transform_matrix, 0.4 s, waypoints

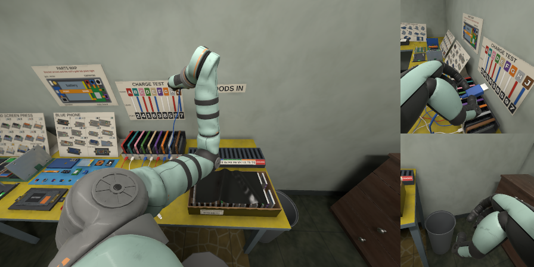R 374 -285 1017, 2 57 -82, 100 -3 1, 14, tips 14 21 91, 14 58 92, 6 37 62. L 402 486 1284, 57 50 -65, 66 -75 0, 5, tips 16 -26 91, 16 -50 92, 5 -38 52. Base. Head 43 35. Camera 73 60 1463, 56 56 -61, 69 -73 -3
right matrix: 0.023 0.999 0.024 0.374 0.821 -0.033 0.570 -0.285 0.570 0.006 -0.821 1.017; gripper: 0.014; thumb: 0.014 0.021 0.091; index: 0.014 0.058 0.092; middle: 0.006 0.037 0.062
left matrix: 0.487 0.661 0.571 0.402 0.433 -0.751 0.499 0.486 0.759 0.004 -0.651 1.284; gripper: 0.005; thumb: 0.016 -0.026 0.091; index: 0.016 -0.050 0.092; middle: 0.005 -0.038 0.052
base: 0.000 0.000 0.000
head: 0.758 0.618

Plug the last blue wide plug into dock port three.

right matrix: 0.027 0.999 0.019 0.383 0.821 -0.033 0.570 -0.285 0.571 0.000 -0.821 1.013
left matrix: 0.494 0.661 0.565 0.414 0.432 -0.751 0.500 0.485 0.755 -0.002 -0.656 1.281; gripper: 0.000; thumb: 0.016 -0.035 0.087; index: 0.017 -0.041 0.087
base: -0.006 -0.002 0.016
